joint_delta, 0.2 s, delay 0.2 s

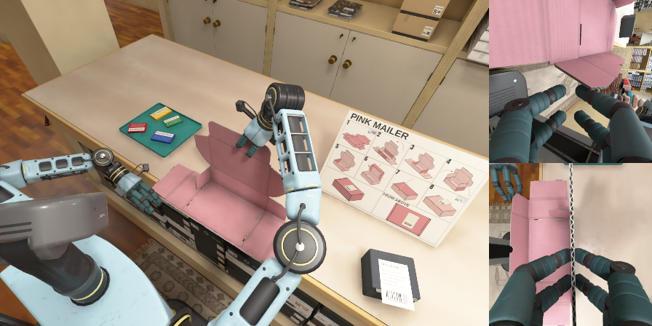R joints 115 16 -84 55 -59 97 -132, 530 -25 1156, -1 41 -91, 100 1 -1, 0, tips 19 -3 129, 19 9 129, -19 10 130, -19 -3 129. L joints 85 103 -100 132 -38 58 -86, 312 200 930, 2 -86 -50, 0 -50 86, 10, tips 18 13 132, 19 -13 131, -19 -13 131, -19 13 131. Torso joints 617. Base. Camera 78 -310 1701, 55 36 -75, 56 -83 2

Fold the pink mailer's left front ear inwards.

R498501500503500498500500t500518489i500469478m500468478r500529478 L518349548422503470593501t500500499i500500500m500500500r500501500 B500500500
